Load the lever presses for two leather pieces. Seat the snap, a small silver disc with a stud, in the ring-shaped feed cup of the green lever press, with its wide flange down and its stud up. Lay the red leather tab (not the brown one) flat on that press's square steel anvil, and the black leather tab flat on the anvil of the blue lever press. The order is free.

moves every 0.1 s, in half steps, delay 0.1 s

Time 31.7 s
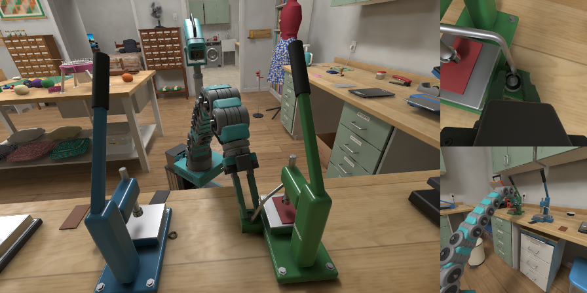C530 R514601337516577438403500475023e487565437

R465466539500506500500
R442472550500510500538
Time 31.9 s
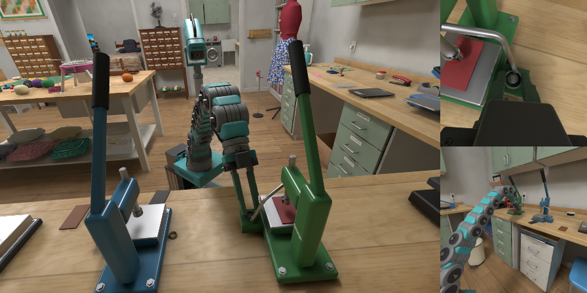C530 R512597340516577438403500475024e484560442

R423486557500512500500
R411496556500516500500
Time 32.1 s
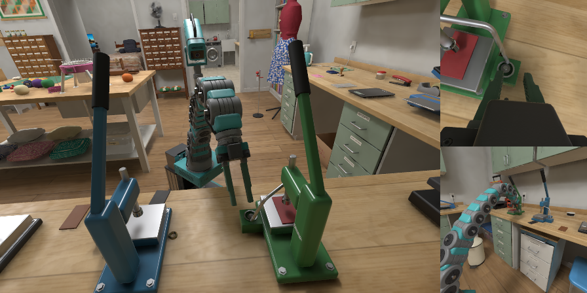C530 R505595346513576437402500479040e478554450

R412502552502516500500
R421504543502514500500
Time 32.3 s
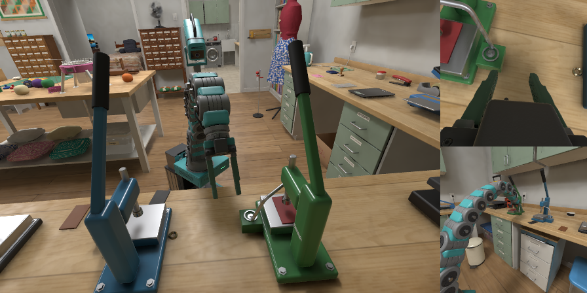C530 R495595352509576436401500486058e472550457

R436506533502512500500
R451504523502508500500
